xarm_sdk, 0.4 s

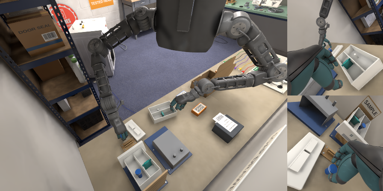R 557 -217 840, 11 -8 -99, 55 83 -1, 30, tips 15 25 124, 23 70 125, 6 70 125, -10 40 66. L 299 56 899, 22 -18 -96, -51 82 -27, 40, tips 15 -19 124, 24 -74 125, 6 -74 125, -10 -40 66. Base. Camera 864 96 1602, -62 -29 -72, -37 93 -6
right.set_servo_cartesian([556.9, -217.1, 840.2, -179.5, 8.0, 146.6])
right.set_gripper_position(268)
right.move_thumb(15.3, 24.6, 124.2)
right.move_index(23.5, 69.8, 125.2)
right.move_middle(6.4, 70.1, 125.5)
right.move_ring(-9.8, 40.2, 66.4)
left.set_servo_cartesian([299.1, 55.6, 898.9, -164.5, 4.8, -146.4])
left.set_gripper_position(357)
left.move_thumb(14.7, -19.0, 124.2)
left.move_index(23.6, -74.4, 125.1)
left.move_middle(6.4, -74.2, 125.4)
left.move_ring(-10.0, -40.4, 66.0)
base.move(0.0, 0.0, 0.0)

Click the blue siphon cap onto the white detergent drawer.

right.set_servo_cartesian([557.4, -217.6, 835.3, -179.6, 8.1, 146.6])
right.set_gripper_position(72)
right.move_thumb(15.3, 28.6, 124.2)
right.move_index(23.5, 63.9, 125.3)
right.move_middle(6.4, 65.0, 125.1)
right.move_ring(-9.8, 40.2, 65.5)
left.set_servo_cartesian([299.1, 55.6, 898.9, -164.4, 4.8, -146.4])
left.move_thumb(14.8, -18.9, 124.3)
left.move_index(23.5, -74.5, 125.1)
left.move_middle(6.3, -74.3, 125.4)
left.move_ring(-10.1, -40.6, 65.9)
base.move(0.0, 0.1, 0.0)
